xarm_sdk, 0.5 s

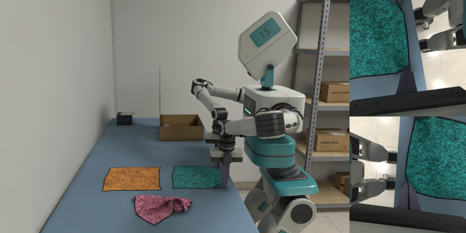R 280 -7 14, 1 6 -100, 100 -3 0, 2. L 285 210 15, 0 -5 -100, -100 3 0, 0. Base. Camera 527 1413 611, -2 -97 -24, -100 2 0
right.set_servo_cartesian([280.0, -6.5, 14.2, 179.7, -3.4, 88.4])
right.set_gripper_position(15)
left.set_servo_cartesian([285.3, 210.4, 14.9, 179.9, -2.8, -91.7])
left.set_gripper_position(0)
base.move(0.0, 0.0, 0.0)

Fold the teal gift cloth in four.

right.set_servo_cartesian([279.4, -8.4, 11.3, 180.0, -2.9, 88.4])
right.set_gripper_position(7)
left.set_servo_cartesian([297.2, 202.6, 20.4, 180.0, -2.9, -91.7])
left.set_gripper_position(239)
